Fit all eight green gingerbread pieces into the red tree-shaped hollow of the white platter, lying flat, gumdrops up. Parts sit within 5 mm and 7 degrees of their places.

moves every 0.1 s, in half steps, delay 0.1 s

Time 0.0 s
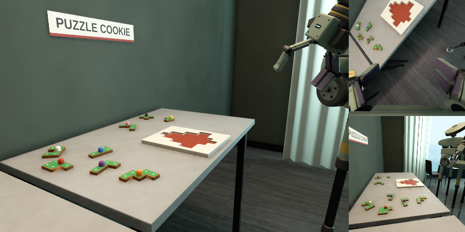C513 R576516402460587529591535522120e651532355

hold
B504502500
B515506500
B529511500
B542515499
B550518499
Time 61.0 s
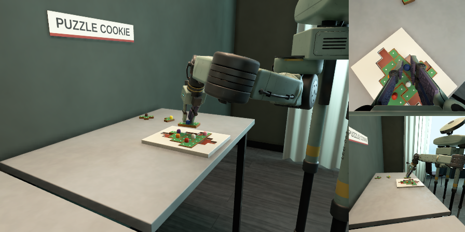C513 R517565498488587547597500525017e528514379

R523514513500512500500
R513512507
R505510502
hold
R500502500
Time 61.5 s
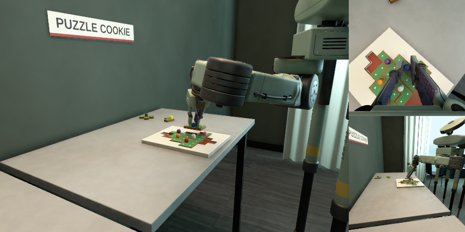C513 R521568500490587547598500520017e527515380

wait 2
R498502501
R498504501
R497508504
R497510504
R498512501
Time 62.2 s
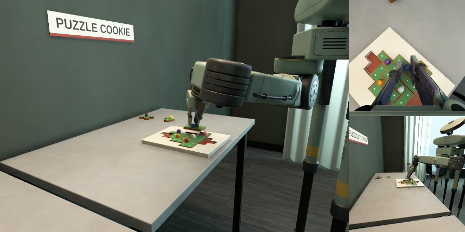C513 R521569500490588547598500520017e526516380

R500510500
R500510500
R500510500
R500510500
R501508497
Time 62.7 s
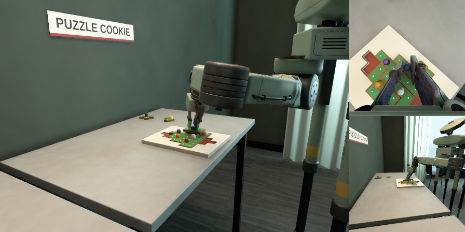C513 R520572500490587547598500520017e526517381

R503506496
R503506496
R502508499
R500510500
R500510500
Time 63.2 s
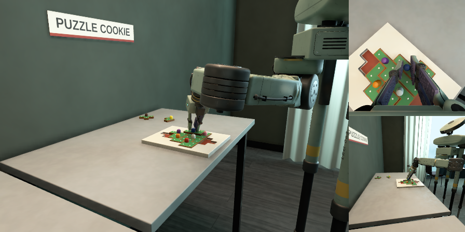C513 R521574500490587547598500520017e526518380

hold
hold
R499500503500500500513
hold
R500500500
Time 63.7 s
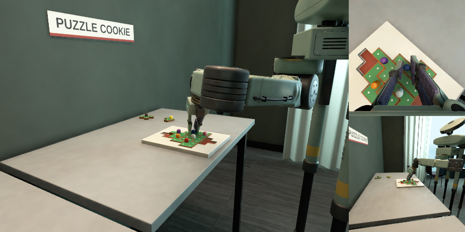C513 R521575500490587547598500520022e526519380

hold
hold
R500488500
R498472505
R492460520500496500500
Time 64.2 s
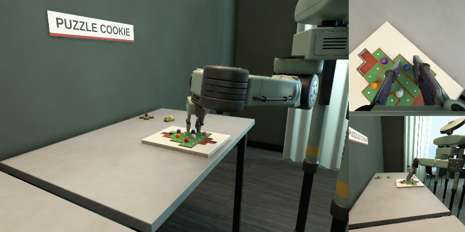C513 R521573500490587547598500520030e526517381

R485458540500490500500
R477462567500482500500
R470468588500478500500
R464476603500474500500
R462484608502472499500
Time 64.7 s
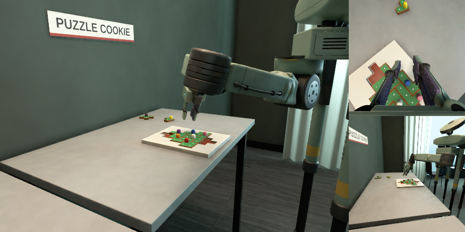C513 R515563517484588545594500534030e514507402

R462490611503472501500
R459496615501472502500
R459506615501472502500
R461512614501470502500
R464520603501474502500
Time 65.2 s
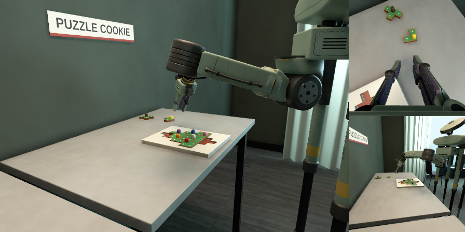C513 R504563548473588539582500557030e507503438

R467524592504476503500
R472530576504480503500
R478530557501486502500
R485528535501490502500
R491524521501494502500
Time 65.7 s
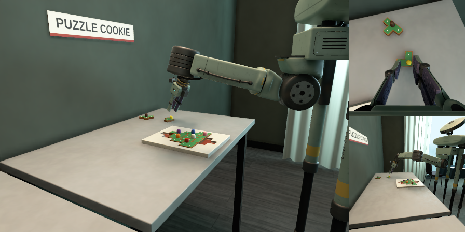C513 R497569569465587534570500571030e508508459

R496516509
R498510501
hold
hold
hold
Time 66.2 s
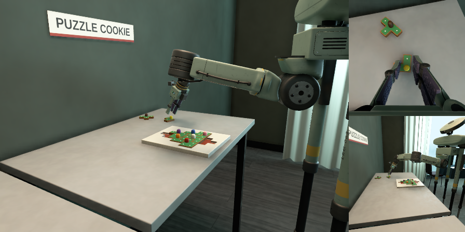C513 R496572571464587534569500572030e508509460

R499514498
R499526498
R499526498
R500516500
R500508500
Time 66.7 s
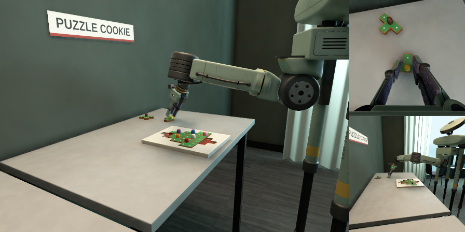C513 R496577571464587534569500572030e508512460

hold
hold
hold
R500500500500500500484
hold
hold
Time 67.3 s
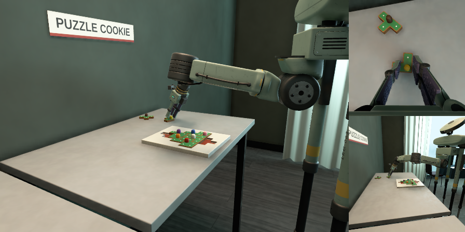C513 R496577571464587534569500572026e508512460

hold
hold
hold
hold
R500500500500500500496
R502490499
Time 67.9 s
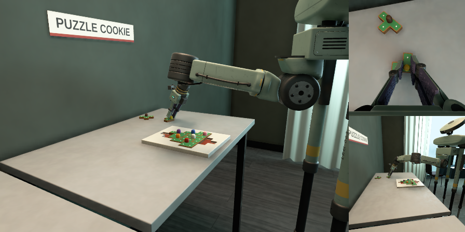C513 R496577571464587534569500572017e508512460

R501474497
R500458487500498500500
R499450469500496500500
R500450444499494498500
R498456420499492498500
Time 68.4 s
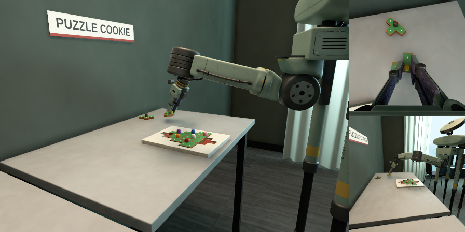C513 R496568565463587534568500574017e508507457

R499468403500490500500
R499478392500488500500
R498488386497486499500
R497494384497486499500
R498500386499488498500
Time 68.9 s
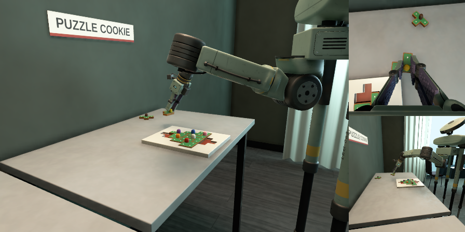C513 R496561537460587530559500581017e509500432

R499506387499488498500
R499512392500488500500
R498516399498488501500
R500518414497490499500
R499518435499492498500
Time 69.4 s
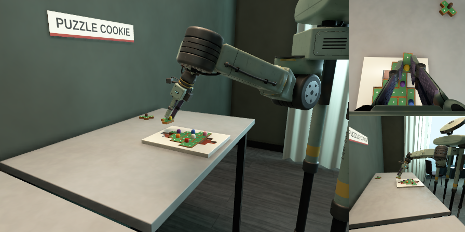C513 R495563508457587525550500587017e516499405

R499518455
R499516473
R500512487498498501500
R500510496
hold
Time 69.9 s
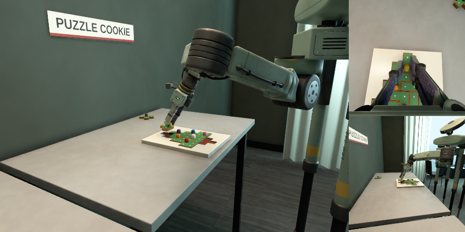C513 R495567499456587523547500588017e520501395

R500502500
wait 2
R499504498
R499508498500498500500
R499510498502496499500
R502510499
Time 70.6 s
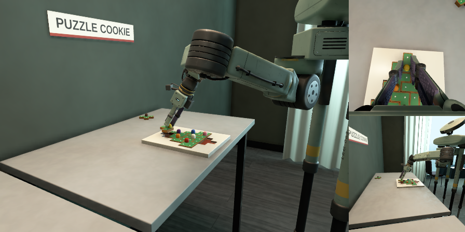C513 R495569499456587523546500589017e520502395

R502510499
R500510500
R500512500
R500512500
R500508500
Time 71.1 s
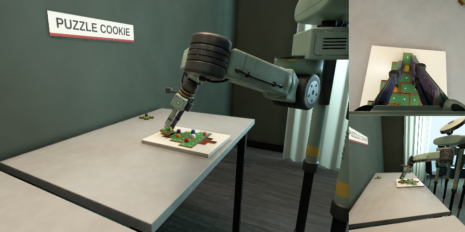C513 R495572498456587523546499589017e519503395

R501506502
R503506501
R502506499
R500508500
R500510500
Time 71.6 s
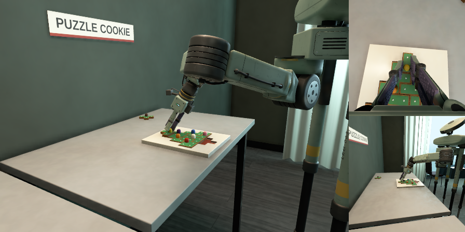C513 R496574499456587523546499589017e519504395

R498508501
R500504500
hold
hold
R500502500500500500513
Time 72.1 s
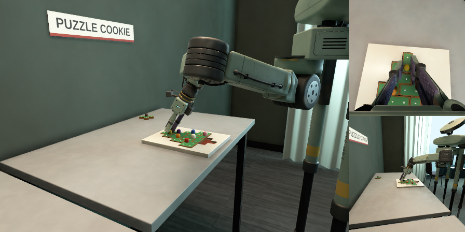C513 R496575499456587523546500589017e518505396

hold
hold
hold
R500498500
R498486501
